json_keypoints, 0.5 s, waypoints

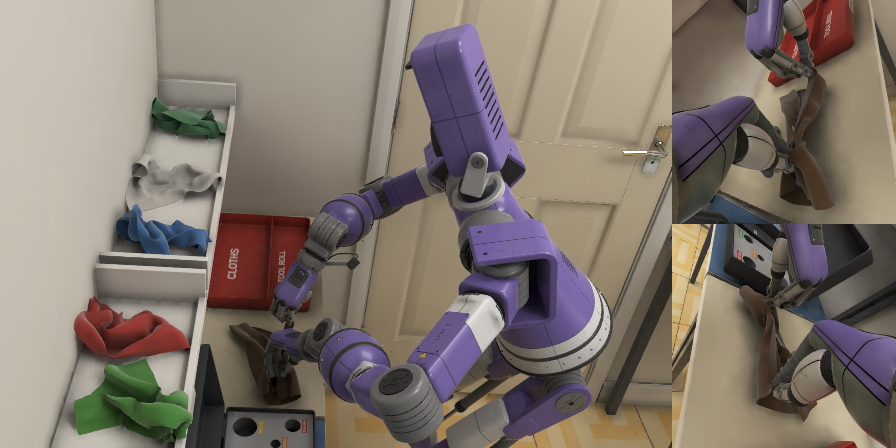R 444 -38 70, 16 -10 -98, 53 85 0, 0, tips 13 39 125, 19 49 125, 4 45 125, -12 47 122. L 452 109 64, 23 4 -97, -58 81 -11, 0, tips 14 -41 126, 23 -53 126, 4 -49 127, -13 -47 122. Base. Camera 472 1266 1305, -7 -80 -59, -100 1 9
{"right": {"points": [424.6, -26.1, 188.2, 438.4, -46.7, 70.4, 448.9, -29.7, 70.4], "thumb": [13.4, 39.2, 124.6], "index": [19.2, 48.8, 125.0], "middle": [4.4, 44.6, 124.6], "ring": [-12.3, 47.1, 121.7]}, "left": {"points": [424.3, 105.1, 180.5, 446.2, 117.5, 62.7, 457.7, 101.3, 64.8], "thumb": [14.4, -41.3, 126.0], "index": [23.0, -52.5, 126.3], "middle": [3.6, -48.8, 126.8], "ring": [-12.8, -46.8, 121.9]}, "base": [0.0, 0.0, 0.000]}

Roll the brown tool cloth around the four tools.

{"right": {"points": [413.9, -37.0, 174.8, 418.3, -51.4, 55.4, 428.8, -34.4, 55.4], "thumb": [16.5, 58.0, 117.5], "index": [20.0, 37.0, 119.9], "middle": [4.7, 41.6, 122.9]}, "left": {"points": [416.4, 104.4, 170.2, 430.1, 113.7, 50.9, 441.6, 97.5, 52.6], "thumb": [15.4, -55.5, 121.8], "index": [20.9, -42.8, 123.2], "middle": [4.7, -43.2, 124.0], "ring": [-12.8, -46.7, 121.9]}, "base": [0.2, 0.8, 0.001]}
